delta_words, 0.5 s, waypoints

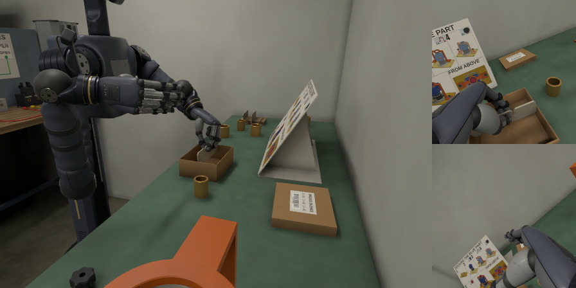R -125 83 630, 67 10 74, 74 5 -67, 96, tips 15 -12 123, 21 106 124, 4 106 125, -13 107 122, -28 104 102. L -32 305 815, -5 93 -36, -94 7 33, 0, tips 15 -39 124, 23 -53 125, 6 -53 125, -10 -43 56, -22 -42 51. Base. Camera 385, 0 34 94, 100 1 0

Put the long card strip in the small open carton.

R right 0 L down 13 tipaway 0t500489496i499505498m499504498r500500500l500500500
